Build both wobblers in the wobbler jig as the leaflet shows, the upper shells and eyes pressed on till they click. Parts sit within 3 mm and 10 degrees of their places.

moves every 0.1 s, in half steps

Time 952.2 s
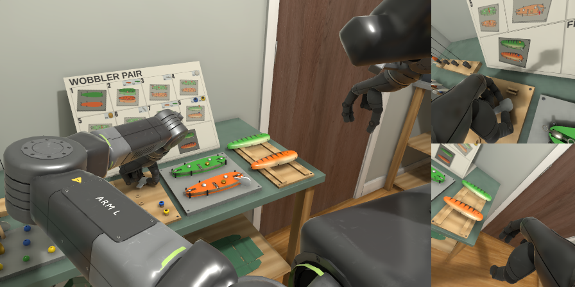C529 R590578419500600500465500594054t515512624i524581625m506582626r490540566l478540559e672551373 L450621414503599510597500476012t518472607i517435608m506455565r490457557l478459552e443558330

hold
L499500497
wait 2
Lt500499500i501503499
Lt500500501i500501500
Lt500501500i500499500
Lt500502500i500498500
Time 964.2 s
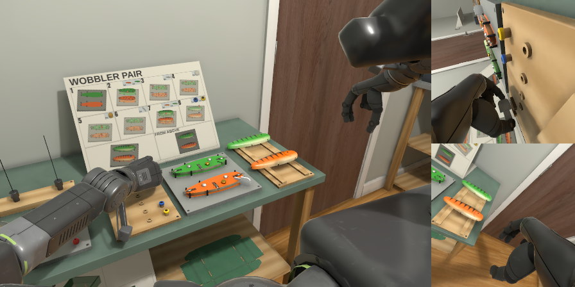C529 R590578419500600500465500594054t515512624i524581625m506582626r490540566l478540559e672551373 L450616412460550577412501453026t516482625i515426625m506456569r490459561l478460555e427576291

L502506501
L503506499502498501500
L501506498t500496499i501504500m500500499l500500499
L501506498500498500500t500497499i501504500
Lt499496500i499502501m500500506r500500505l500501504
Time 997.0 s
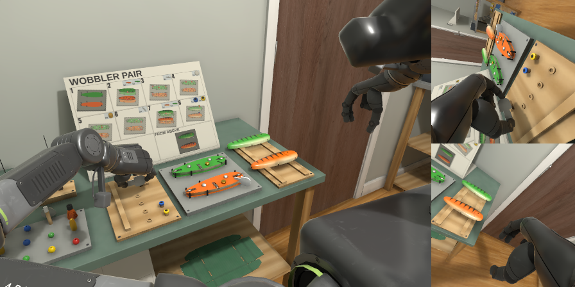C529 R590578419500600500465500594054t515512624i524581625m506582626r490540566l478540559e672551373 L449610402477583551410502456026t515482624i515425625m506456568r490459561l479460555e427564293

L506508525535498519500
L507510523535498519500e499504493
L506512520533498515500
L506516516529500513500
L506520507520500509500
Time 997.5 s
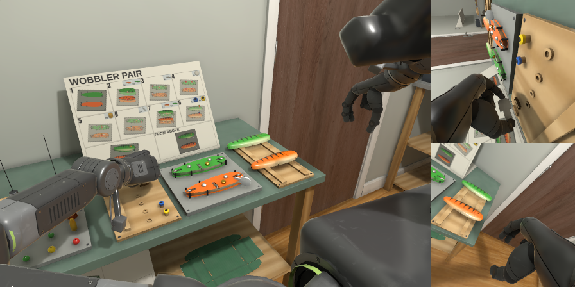C529 R590578419500600500465500594054t515512624i524581625m506582626r490540566l478540559e672551373 L450613409464558573411502454026t515482624i515425625m506456568r490459561l479460555e426566292

L504518502511500505500
L501508498505500503500
hold
hold
hold
hold
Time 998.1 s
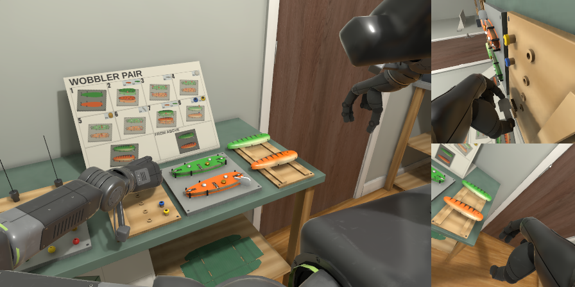C529 R590578419500600500465500594054t515512624i524581625m506582626r490540566l478540559e672551373 L450616410463553576411502455026t515482624i515425625m506456568r490459561l479460555e426569291

L500502500
L499506502499498502500
L502508501
L503508499501498503500
L501508498
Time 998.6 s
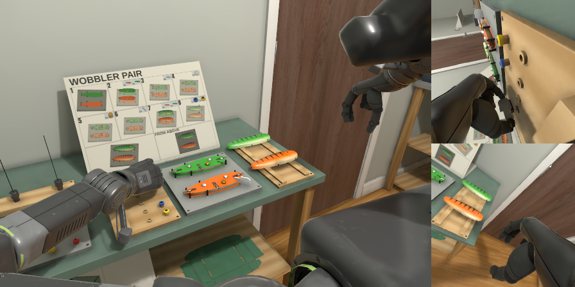C529 R590578419500600500465500594054t515512624i524581625m506582626r490540566l478540559e672551373 L450618410461553576411501454026t515482624i515425625m506456568r490459561l479460555e426571292

L501504498
Lt499495500
L501498498
hold
hold
Lt500497500i500504500
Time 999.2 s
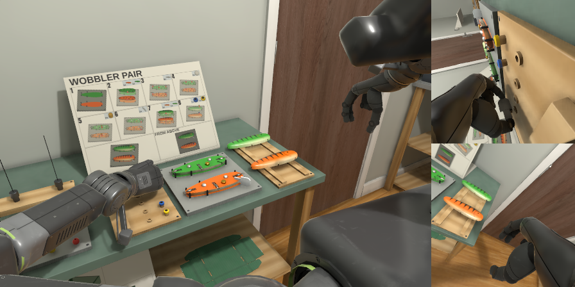C529 R590578419500600500465500594054t515512624i524581625m506582626r490540566l478540559e672551373 L450618410461553576411501454026t514481624i515425625m506456568r490459561l479460555e426572292

Lt500499500i500501500
Lt500501500i500499500
Lt500501500
Lt500502500i500498500
Lt500503500i500497500
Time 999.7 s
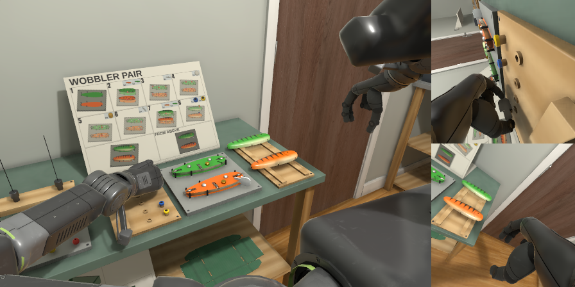C529 R590578419500600500465500594054t515512624i524581625m506582626r490540566l478540559e672551373 L450618410461553576411501454028t514483625i515424625m506456568r490459561l479460555e426571292

Lt500504500i500496500
Lm500500502r500500502l500500502
Lt501502500m500500504
Lm500500505r500501503
Lr500500502l500500502
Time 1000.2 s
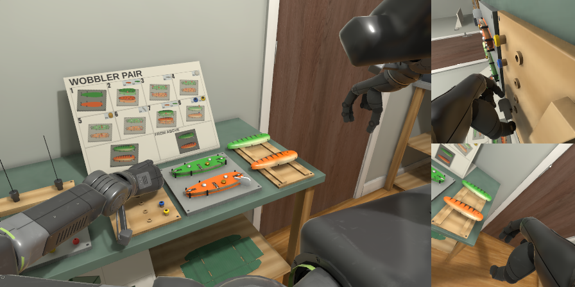C529 R590578419500600500465500594054t515512624i524581625m506582626r490540566l478540559e672551373 L450618410461553576411501454034t514487625i515420625m506457572r490459563l479460557e426571292

Lm500500502r500500502
Lr500500502
Ll500501501
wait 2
L501490498
L501480498
L503476499495496497500
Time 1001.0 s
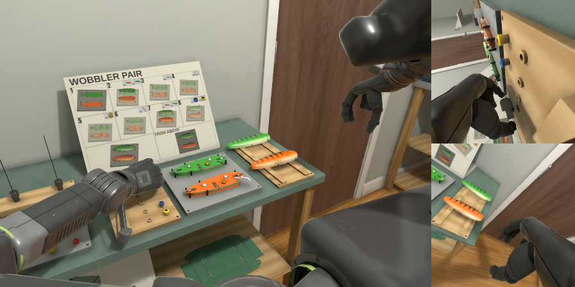C529 R590578419500600500465500594054t515512624i524581625m506582626r490540566l478540559e672551373 L450617410461552576411501454034t515487625i515420625m506457574r490460566l478461559e426571292

L502478501486490491500
L501480503481486489500
L501484503475484486500
L501484503474482484500
L501484503472480480500e506474529
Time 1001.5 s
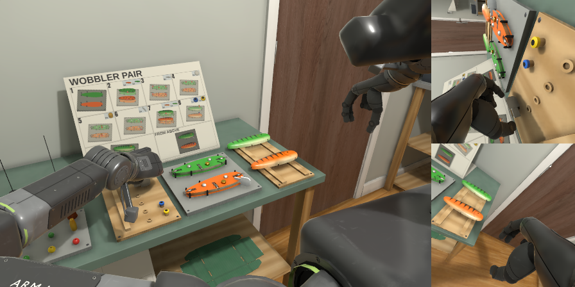C529 R590578419500600500465500594054t515512624i524581625m506582626r490540566l478540559e672551373 L450613411459569560418501443034t515487625i515420625m506457574r490460566l478461559e427567296

L501482503471478478500e508472535
L500482504472476476500
L498484504471476473500
L497482503470476470500
L497480503469474468500
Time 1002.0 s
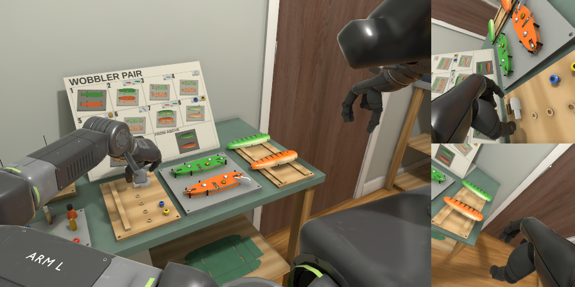C529 R590578419500600500465500594054t515512624i524581625m506582626r490540566l478540559e672552373 L450611411467588534430501428034t515487625i515420625m506457574r490460566l478461559e429561305

L496480505470472464500
L496482505471472462500
L497484503476474462500
L497486501481478469500
L496490500488484479500
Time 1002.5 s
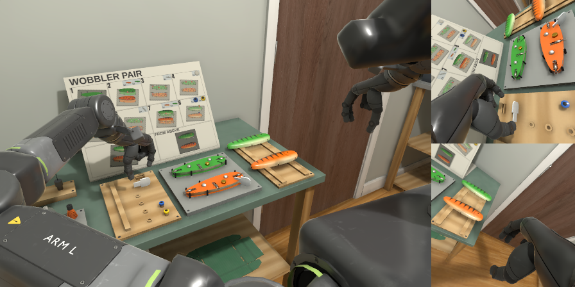C529 R590578419500600500465500594054t515512624i524581625m506582626r490540566l478540559e672552373 L450607411494600504450501414034t515487625i515420625m506457574r490460566l478461559e432560312

L498494499493492490500
hold
hold
hold
Lt500501500i500498501m500500501
Lt500506501i502492502m499499512
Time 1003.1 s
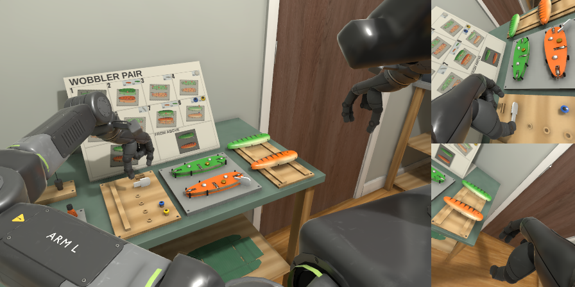C529 R590578419500600500465500594054t515512624i524581625m506582626r490540566l478540559e672552373 L450606411500600500454500411035t515487625i515419625m506457574r490460566l478461559e433560313

Lt500515500i505486501m499486535
Lt500521499i506480499m499463547
Lt501519498i504485498m500442538
Li505489498m501455518
Lm501472503
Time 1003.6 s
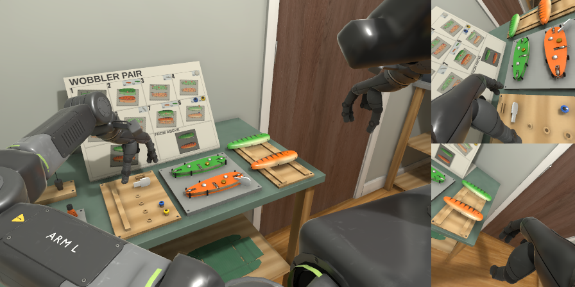C529 R590578419500600500465500594054t515512624i524581625m506582626r490540566l478540559e672552373 L450606411500600500454500411094t515511624i521398625m505406626r490460566l478461559e433560313

Lm501488499
hold
L501492498500498500500t500495501i500505500m500507499e502492501
L502482501502494501500t500490501i500511501m500512500e503484499
L505478503503482503500t500485501i500511500m500512500
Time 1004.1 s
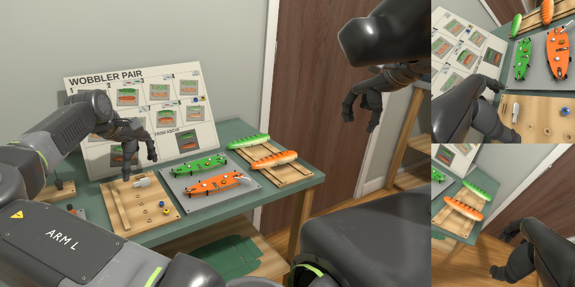C529 R590578419500600500465500594054t515512624i524581625m506582626r490540566l478540559e672551373 L450604411500600500457500410086t516505624i524405627m506404625r490460566l478461559e433559313

L509486504503462508500t499487500m500512500
L508502506501448512500t499488500i500506499m500512500
L508510506503440512500t500488500i500510500m500512500
L507516503502438514500t500487500i500512500m500512500
L506518501500436513500t500489500i500511500m500512500e521466530
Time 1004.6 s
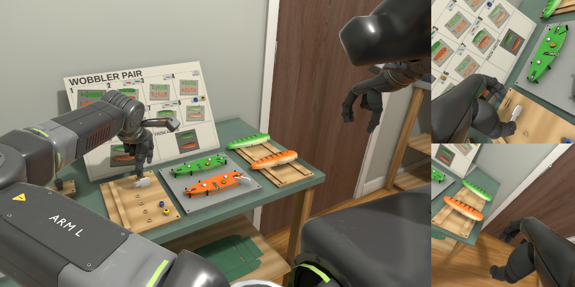C529 R590578419500600500465501594054t515512624i524581625m506582626r490540566l478540559e672551373 L452606413489599499505499400050t515485625i524419626m506422625r490460566l478461559e434552313

L504518502500438515500t500490500i500512500m500512500
L504516502499442513500t500491500i500512500m500512500
L502516501498452510500t500491500i500513500m500511500
L500514500497468507500t500490500i500511500m500505500
L501510498498482504500t500496500i500506500m500504500
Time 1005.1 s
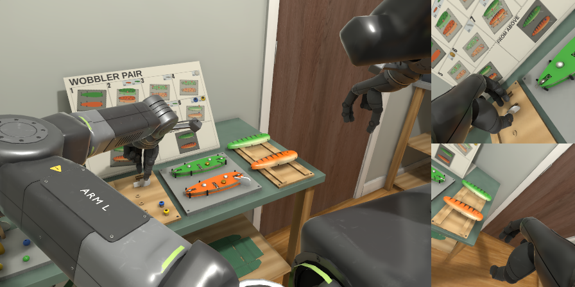C529 R591578419500600500465500594054t515512624i524581625m506582626r490540566l478540559e672551373 L452611413482598491544500410020t515471625i524436626m506437625r490460566l478461559e440547323

Lt500496500i500504500
Lt500498499i500502499m500502499l501500500
L499498497t500496499i500503499m500503499r500500498l501500498
Lt500499500i500501500m500501500r499500500l501500500
Lt500497500i500501500m500501500r500500499l500500499
Lr500499498l500500499
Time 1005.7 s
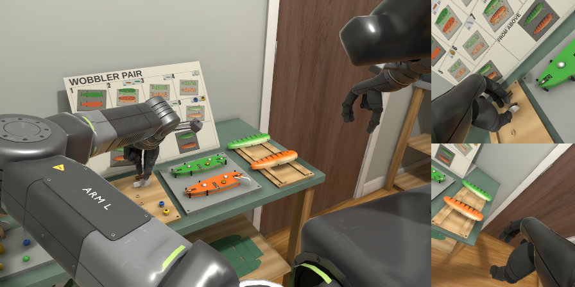C529 R591578419500600500465500594054t515512624i524581625m506582626r490540566l478540559e672551373 L452611413482598491546500411012t515467624i524440625m506440625r490460565l479461558e441548324

L499498497t500500501i500499500m500499500r500500501l500500501
L499500497t500501500
hold
hold
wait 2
L501506498
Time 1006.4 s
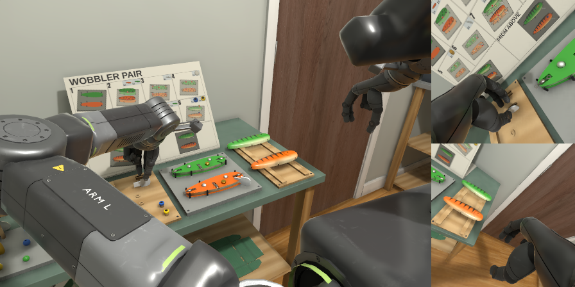C529 R591578419500600500465500594054t515512624i524581625m506582626r490540566l478540559e672551373 L452612413482598491546500411014t515467624i524439625m506439625r490460566l479461559e441548324

L501516498500498500500
L501518498
L501514498
hold
L499502497
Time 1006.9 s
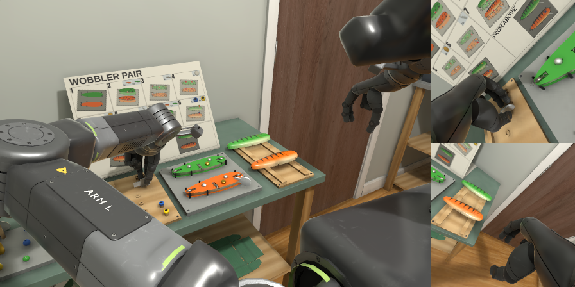C529 R591578419500600500465500594054t515512624i524581625m506582626r490540566l478540559e672551373 L452616413482598490547500412014t515467624i524439625m506439625r490460566l479461559e441550324

hold
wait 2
Lt500496500i500505500m500504500
hold
Lt500496500i500505500m500504500
Lt500496500i500505500m500504500
